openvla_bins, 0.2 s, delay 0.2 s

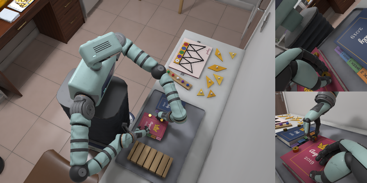R 31 222 1475, 10 -26 96, 99 8 -8, 22, tips 13 22 104, 20 57 105, 6 56 105. L 151 176 1499, 1 50 87, 90 36 -22, 9, tips 14 -27 104, 19 -49 105, 6 -50 105. Base. Camera 1438, -2 -50 -87

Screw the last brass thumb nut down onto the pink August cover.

128 128 128 128 128 128 79 128 128 128 128 128 128 128 129 129 128 128 127 129 168 197 0 128 128 128 128 128 128 128 128 128 128 128 128
